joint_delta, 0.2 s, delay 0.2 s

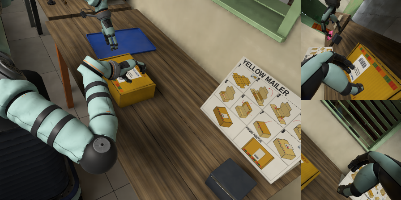R joints 50 69 -45 141 38 -91 105, 494 -186 216, 53 5 -85, 84 8 53, 45, tips 12 10 104, 18 68 105, 4 68 105. L joints 89 60 -75 104 120 -56 -16, 501 74 191, 13 0 -99, -7 100 -1, 37, tips 13 -14 104, 18 -64 105, 3 -64 105. Torso joints 220. Base. Camera 144 -775 776, 42 57 -70, 86 -49 12

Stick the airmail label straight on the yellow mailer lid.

done
